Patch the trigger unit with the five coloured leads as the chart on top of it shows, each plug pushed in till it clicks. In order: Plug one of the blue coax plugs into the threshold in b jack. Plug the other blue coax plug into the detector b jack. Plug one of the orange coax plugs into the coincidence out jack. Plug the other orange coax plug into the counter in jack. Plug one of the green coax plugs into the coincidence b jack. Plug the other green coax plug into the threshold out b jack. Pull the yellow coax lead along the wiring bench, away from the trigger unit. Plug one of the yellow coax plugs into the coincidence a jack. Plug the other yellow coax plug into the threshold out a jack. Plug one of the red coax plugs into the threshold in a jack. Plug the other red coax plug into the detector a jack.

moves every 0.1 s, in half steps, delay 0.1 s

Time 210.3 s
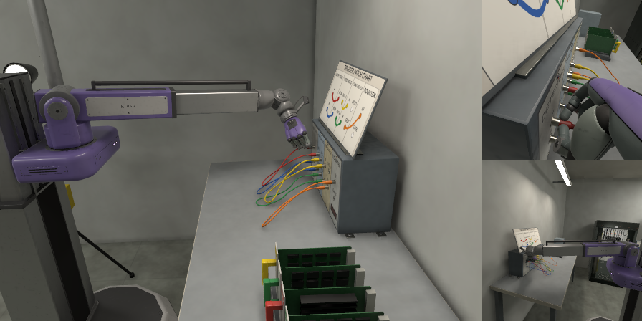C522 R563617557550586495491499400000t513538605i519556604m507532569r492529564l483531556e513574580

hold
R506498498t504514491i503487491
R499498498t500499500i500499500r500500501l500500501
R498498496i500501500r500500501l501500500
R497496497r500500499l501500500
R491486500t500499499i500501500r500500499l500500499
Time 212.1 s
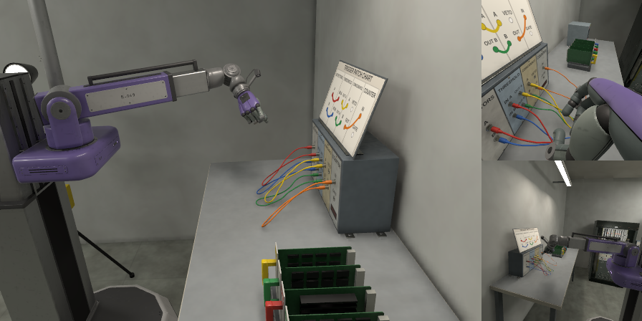C522 R521589557557582500500501400007t517529604i518566606m506536586r491531578l482532569e466551575

R490494498
hold
hold
hold
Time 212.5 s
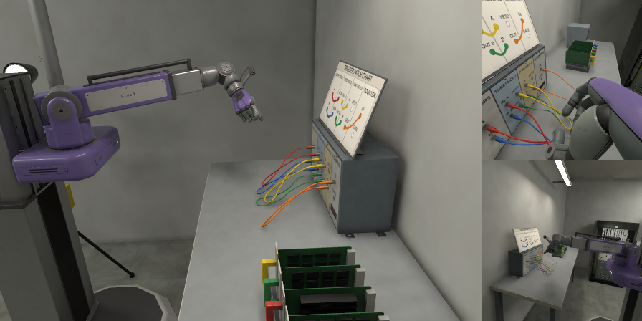C522 R518587557557582501501500400007t518529604i518566606m506536586r492532578l482532570e462550575

hold
R498498496
hold
R500498496
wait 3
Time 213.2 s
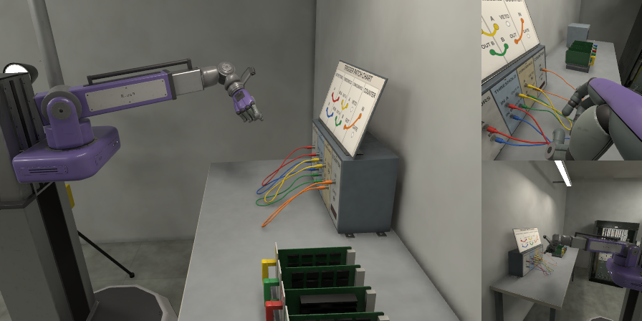C522 R518587557557582501501500400007t518529604i518566606m506536586r492532578l482532570e463550574

hold
hold
hold
hold
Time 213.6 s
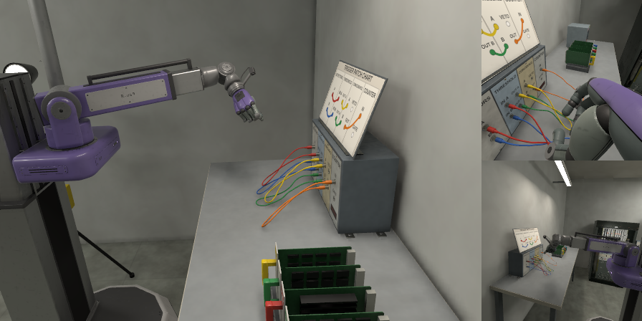C522 R518587557557582501501500400007t518529604i518566606m506536586r492532578l482532570e463550574

hold
hold
hold
hold
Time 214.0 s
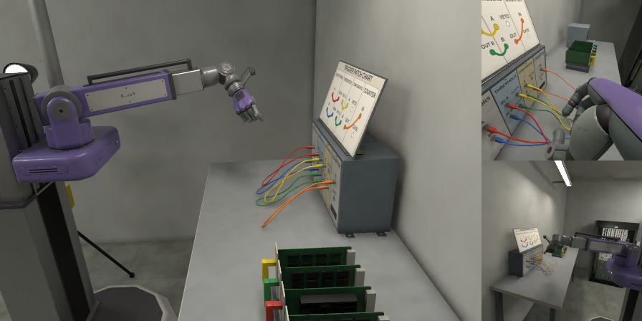C522 R518587557557582501501500400007t518529604i518566606m506536586r492532578l482532570e463550574

done
